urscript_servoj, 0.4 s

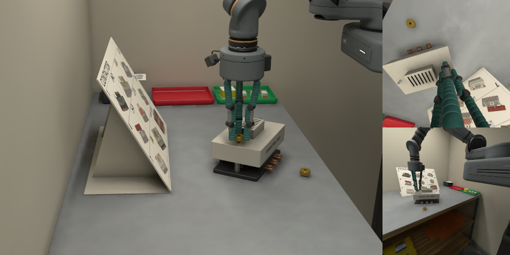R joints 7 -51 48 96 -10 42 -142, 500 268 957, 0 0 -100, 7 100 0, 23. Torso joints 877. Base. Camera 722 1446 1427, -9 -93 -36, -100 9 1
servoj([0.1137, -0.8986, 0.8387, 1.6716, -0.1810, 0.7347, -2.4822])
rq_move(208)
set_torso([0.877])
set_base([0.000, 0.000, 0.0000])

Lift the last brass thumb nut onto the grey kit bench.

servoj([0.1176, -0.9035, 0.8291, 1.6651, -0.1872, 0.7560, -2.7891])
rq_move(223)
set_base([0.000, 0.000, 0.0001])
